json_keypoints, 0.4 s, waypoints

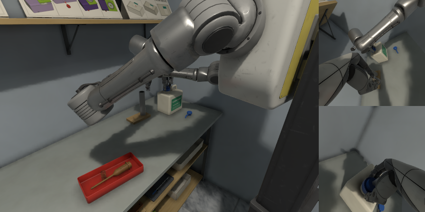R 761 -171 199, 0 2 -100, 50 -86 -1, 43, tips 14 20 134, 26 79 136, 7 80 135, -11 45 61. L 564 100 332, 8 7 -99, -65 76 0, 8, tips 16 -33 134, 17 -66 136, 7 -48 69, -11 -46 61. Base. Camera -183 546 629, 74 -51 -44, -57 -82 0
{"right": {"points": [760.4, -172.7, 319.1, 744.8, -143.6, 199.5, 776.5, -197.8, 198.7], "thumb": [13.6, 20.3, 134.2], "index": [25.7, 78.9, 135.6], "middle": [7.0, 79.7, 135.2], "ring": [-10.6, 45.0, 61.2]}, "left": {"points": [553.8, 91.8, 451.7, 554.7, 110.5, 332.3, 572.6, 89.5, 332.4], "thumb": [15.7, -33.4, 134.0], "index": [16.6, -66.0, 135.7], "middle": [7.1, -48.3, 68.9], "ring": [-11.1, -46.2, 61.4]}, "base": [0.0, 0.0, 0.000]}

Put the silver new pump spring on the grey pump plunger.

{"right": {"points": [759.4, -168.8, 319.4, 752.6, -137.3, 199.5, 765.9, -200.2, 199.4], "thumb": [13.6, 19.4, 134.1], "index": [26.0, 80.5, 135.6], "middle": [7.0, 80.7, 135.2], "ring": [-10.6, 44.4, 62.5]}, "left": {"points": [554.1, 92.4, 451.5, 557.4, 108.1, 332.2, 570.4, 92.9, 332.2], "thumb": [16.7, -35.4, 134.1], "index": [17.6, -63.4, 134.8], "middle": [7.1, -47.7, 74.5], "ring": [-11.0, -44.3, 66.5]}}
